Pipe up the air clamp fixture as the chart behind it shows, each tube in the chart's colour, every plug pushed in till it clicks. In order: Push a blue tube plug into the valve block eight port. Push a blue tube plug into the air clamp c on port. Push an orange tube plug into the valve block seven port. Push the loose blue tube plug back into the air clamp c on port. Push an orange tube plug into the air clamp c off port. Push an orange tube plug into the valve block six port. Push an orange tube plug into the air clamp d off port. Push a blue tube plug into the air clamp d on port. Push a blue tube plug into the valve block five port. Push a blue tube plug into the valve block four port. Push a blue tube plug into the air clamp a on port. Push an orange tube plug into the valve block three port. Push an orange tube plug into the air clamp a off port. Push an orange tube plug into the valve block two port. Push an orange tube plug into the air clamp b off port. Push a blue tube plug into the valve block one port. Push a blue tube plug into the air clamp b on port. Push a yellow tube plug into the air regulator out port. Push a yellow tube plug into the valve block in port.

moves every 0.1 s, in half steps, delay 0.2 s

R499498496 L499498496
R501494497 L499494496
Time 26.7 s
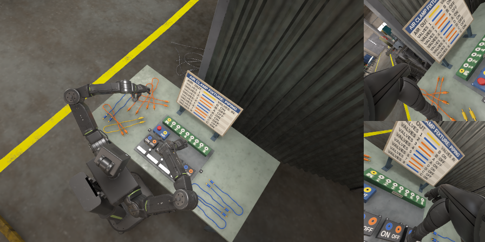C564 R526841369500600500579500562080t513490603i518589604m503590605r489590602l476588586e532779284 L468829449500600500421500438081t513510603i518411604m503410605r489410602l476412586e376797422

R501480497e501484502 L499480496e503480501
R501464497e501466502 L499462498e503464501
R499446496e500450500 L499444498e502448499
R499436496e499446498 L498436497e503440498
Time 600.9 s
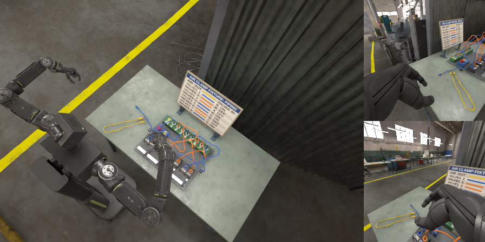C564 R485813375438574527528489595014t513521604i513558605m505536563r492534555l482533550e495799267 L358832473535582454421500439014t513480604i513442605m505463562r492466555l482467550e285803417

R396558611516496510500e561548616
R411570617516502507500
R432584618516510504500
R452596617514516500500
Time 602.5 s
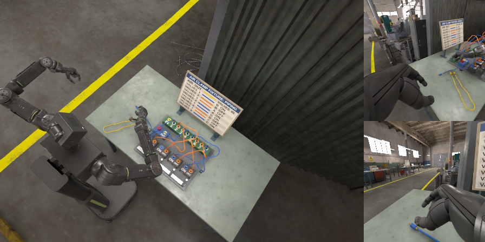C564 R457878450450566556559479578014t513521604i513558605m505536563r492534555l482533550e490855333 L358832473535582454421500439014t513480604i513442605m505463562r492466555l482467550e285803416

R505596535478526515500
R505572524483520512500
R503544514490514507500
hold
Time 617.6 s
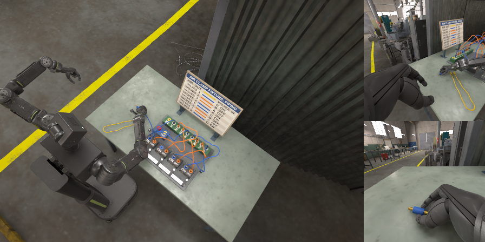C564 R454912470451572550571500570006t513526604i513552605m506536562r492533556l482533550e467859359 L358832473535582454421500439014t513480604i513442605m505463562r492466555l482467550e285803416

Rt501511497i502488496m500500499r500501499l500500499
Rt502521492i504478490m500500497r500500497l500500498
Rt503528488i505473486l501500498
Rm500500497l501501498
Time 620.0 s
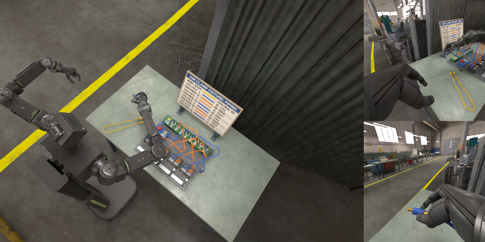C564 R454854464438569536544493589003t512527604i513548605m506538553r491535547l482536543e495834356 L358833473535582454421500439014t513480604i513442605m505463562r492466555l482467550e285803416

R510332463481460491500
R513336452484458485500
R518344437487454476500
R526366420496452466500
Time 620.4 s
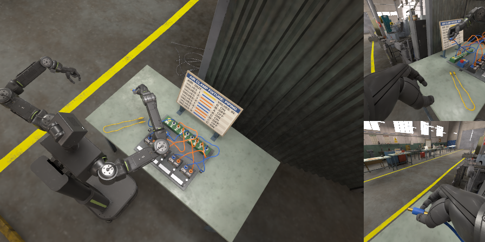C564 R456827459435575516525501597003t512527604i513548605m506538553r491535547l482536543e500816358 L358832473535582454421500439014t513480604i513442605m505463562r492466555l482467550e285803416

R532392406505454457500e520414467
R536418396513456454500e531414438
R540438392519460454500e536426419
R540450389523464456500e536452410
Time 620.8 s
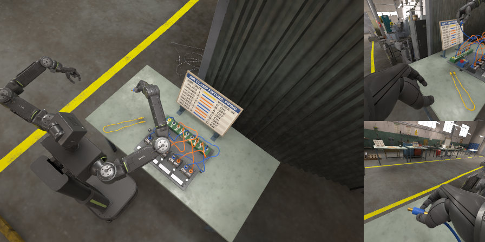C564 R461807446449586500500500600003t512527604i513548605m506538553r491535547l482536543e501801357 L358832473535582454421500439014t513480604i513442605m505463562r492466555l482467550e285803416

R540454389524466457500e532462406
R540458389527466457500e529470397
R541462387529468458500e524480393
R548470377527468460500e523498378
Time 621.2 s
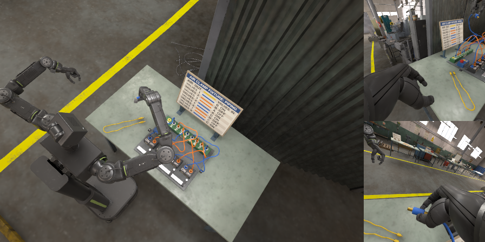C564 R468799428473596504479490597003t512527604i513548605m506538553r491535547l482536543e508792342 L358832473535582454421500439014t513480604i513442605m505463562r492466555l482467550e285803416

R555482364526470461500
R562498354520472464500
R566514350516474466500
R569528350511476469500
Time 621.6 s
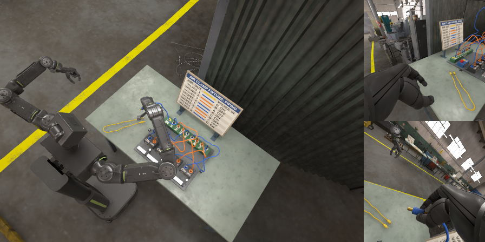C564 R475794412491598516462482591003t512527604i513548605m506538553r491535547l482536543e512790322 L358833473535582454421500439014t513480604i513442605m505463562r492466555l482467550e285803416

R570538351509478470500
R567548354506480470500
R563562361505480469500
R552586379502478466500
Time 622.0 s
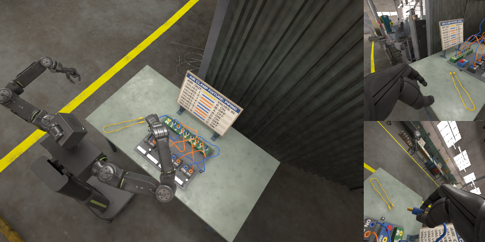C564 R486798388507597524446483583003t512527604i513548605m506538553r491535547l482536543e510796296 L358832473535582454421500439014t513480604i513442605m505463562r492466555l482467550e285803417

R539612402501476465500
R520636436498476465500
R504652467496478466500
R491660492495480468500
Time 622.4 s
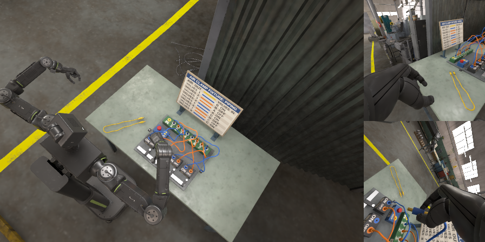C564 R496811368521593529434492575003t512527604i513548605m506538553r491535547l482536543e499800271 L358832472535582454421500439014t513480604i513442605m505463562r492466555l482467550e285803417

R485662505498482468500
R485662513502484472500
R485662519508486474500
R488662524515490478500
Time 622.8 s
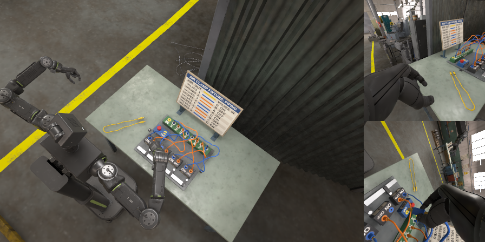C564 R497840365537588531425508566003t512527604i513548605m506538553r491535547l482536543e493800264 L358832473535582454421500439014t513480604i513442605m505463562r492466555l482467550e285803417

R488658530521494484500
R494646536525498488500
R498632540527500492500
R507614548530504495500
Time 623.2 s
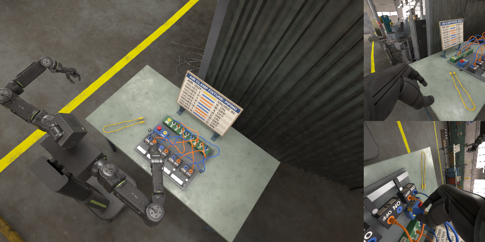C564 R496867370545580539423512563003t512527604i513548605m506538553r491535547l482536543e497802269 L358832473535582454421500439014t513480604i513442605m505463562r492466555l482467550e285803417

R517588558531510499500
R524562562530512504500
R528536557526514505500
R526518545520512505500
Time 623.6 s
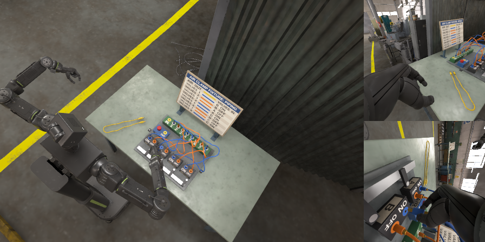C564 R497883377549572549425506566003t512527604i513548605m506538553r491535547l482536543e502812278 L358832473535582454421500439014t513480604i513442605m505463562r492466555l482467550e285803417

R518506528
R510500512507506501500
hold
hold
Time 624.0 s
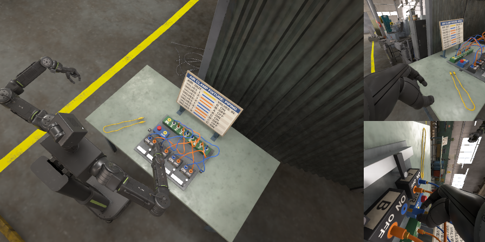C564 R502888386550567554430495571003t512527604i513548605m506538553r491535547l482536543e503821282 L358832473535582454421500439014t513480604i513442605m505463562r492466555l482467550e285803417

hold
hold
hold
hold
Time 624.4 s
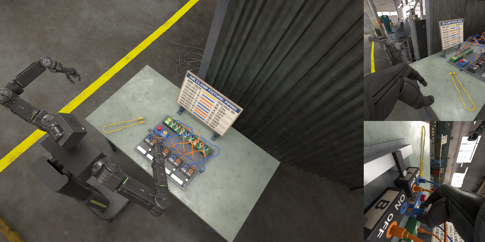C564 R502888386551567554430495572003t512527604i513548605m506538553r491535547l482536543e502822282 L358832473535582454421500439014t513480604i513442605m505463562r492466555l482467550e285803417

hold
hold
hold
hold
